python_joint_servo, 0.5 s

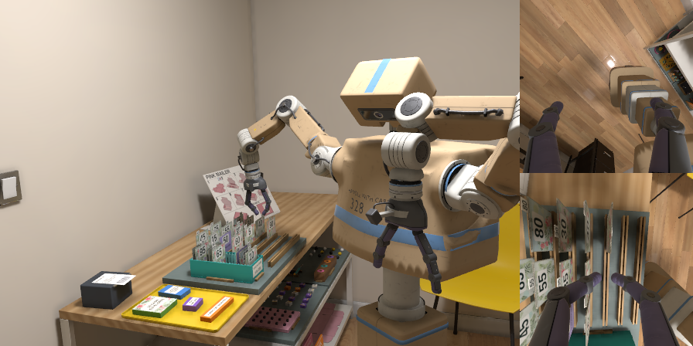R joints 17 126 -65 91 -54 29 -55, 51 -706 169, -18 -5 -98, -62 78 7, 13, tips 0 -15 146, 0 15 147. L joints 144 46 -109 129 -84 40 -101, 287 291 295, 0 0 -100, 0 -100 0, 126, tips 0 75 146, 0 -74 147. Torso joints 480. Base. Camera 941 928 659, -47 -86 -18, -87 49 -5
right.servo_j([0.302, 2.202, -1.140, 1.586, -0.951, 0.501, -0.958])
right.gripper.move(0.013)
right.move_thumb(0.000, -0.015, 0.146)
right.move_index(0.000, 0.015, 0.147)
left.servo_j([2.513, 0.800, -1.907, 2.249, -1.458, 0.698, -1.760])
left.gripper.move(0.126)
left.move_thumb(0.000, 0.075, 0.146)
left.move_index(0.000, -0.074, 0.147)
torso.move(0.480)
base.move(0.000, 0.000, 0.000)

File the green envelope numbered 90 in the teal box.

right.servo_j([0.387, 2.122, -1.422, 1.406, -0.807, 0.527, -1.099])
left.servo_j([2.512, 0.800, -1.908, 2.247, -1.458, 0.696, -1.763])
